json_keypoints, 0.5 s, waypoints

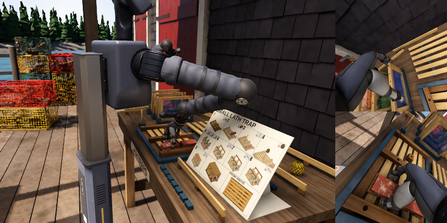R 263 -54 51, -9 -2 -100, 24 97 -5, 58, tips 14 10 124, 24 83 125, 6 83 125, -10 41 64, -22 39 56. L 537 232 330, 0 0 -100, -100 2 0, 95, tips 15 9 124, 23 -100 126, 6 -103 125, -10 -40 67, -22 -39 59. Base. Camera -408 -1010 545, 54 80 -27, 83 -56 2
{"right": {"points": [274.3, -51.0, 170.4, 253.7, -91.9, 52.8, 272.3, -16.1, 49.1], "thumb": [14.4, 10.0, 124.4], "index": [23.6, 83.2, 125.5], "middle": [6.2, 83.1, 125.4], "ring": [-9.8, 40.7, 63.7], "little": [-21.6, 39.0, 56.5]}, "left": {"points": [537.4, 231.6, 450.0, 479.8, 232.7, 330.0, 594.8, 230.6, 329.9], "thumb": [15.3, 8.6, 124.0], "index": [23.2, -100.3, 125.6], "middle": [6.1, -102.7, 125.3], "ring": [-9.8, -40.0, 66.6], "little": [-21.6, -39.3, 59.4]}, "base": [0.0, 0.0, 0.000]}

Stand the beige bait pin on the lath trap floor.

{"right": {"points": [322.5, -66.8, 221.5, 296.8, -103.8, 103.6, 327.2, -31.9, 100.4], "thumb": [14.5, 9.1, 124.4], "index": [23.5, 84.0, 125.5], "middle": [7.1, 83.3, 125.5], "ring": [-9.8, 40.5, 65.0], "little": [-20.9, 39.1, 57.5]}, "left": {"points": [491.0, 264.8, 413.6, 456.8, 273.5, 293.6, 525.5, 257.0, 293.7], "thumb": [15.3, -14.6, 124.7], "index": [23.9, -77.4, 125.6], "middle": [6.1, -78.5, 125.3], "ring": [-9.8, -39.9, 66.7], "little": [-21.3, -38.4, 59.9]}}
